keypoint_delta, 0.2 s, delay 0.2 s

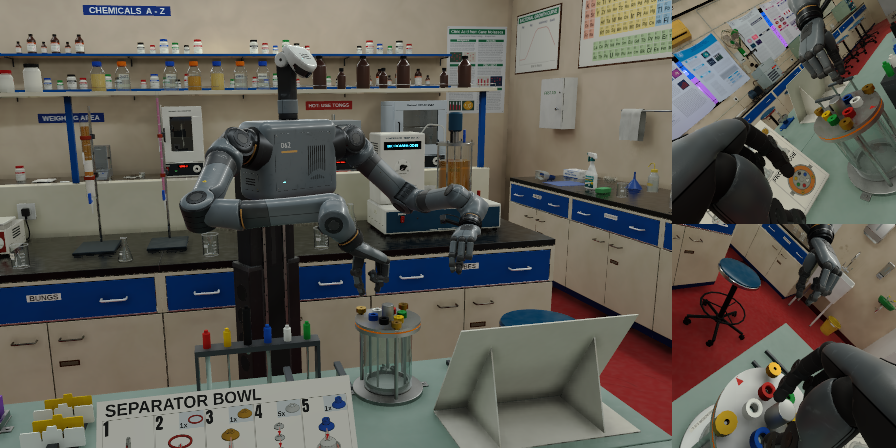R 81 456 1435, 0 100 0, 92 0 39, 18, tips 16 23 124, 26 70 125, 6 44 75, -13 40 66. L 333 449 1590, -12 94 -32, 33 35 88, 19, tips 16 -22 123, 26 -71 125, 6 -44 74, -13 -41 66. Base. Camera 730, 0 20 98, 100 2 0

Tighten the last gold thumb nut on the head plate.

R489507516507500489494501509t500500500i500499500m500500500r500500499 L500500500t500500500i500500500m500500499r500500500 B500500500
